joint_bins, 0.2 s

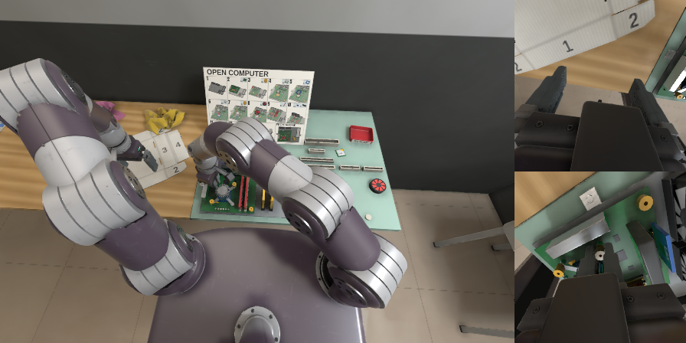R joints -50 57 20 66 0 38 -22, 371 186 45, 0 -1 -100, 95 -31 0, 14. L joints 37 22 33 92 0 32 -38, 369 425 152, 1 0 -100, 0 -100 0, 94. Torso joints 807. Base. Camera 8 6 809, 48 2 -88, 5 -100 0

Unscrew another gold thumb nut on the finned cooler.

128 127 129 129 129 126 43 1 128 128 128 128 128 128 128 255 128 128 128 128
